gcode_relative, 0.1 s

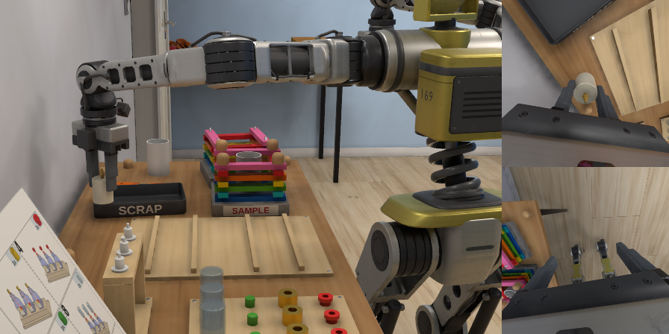R 402 -30 243, 0 0 -100, 0 -100 0, 110. L 91 695 104, -1 0 -100, -76 -64 0, 38. Base. Camera -1221 733 509, 93 -24 -28, -25 -97 1

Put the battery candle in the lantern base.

T2 G91 G1 X13.9 Y-15.1 Z6.9 A0.0 B0.0 C0.0 S28.2
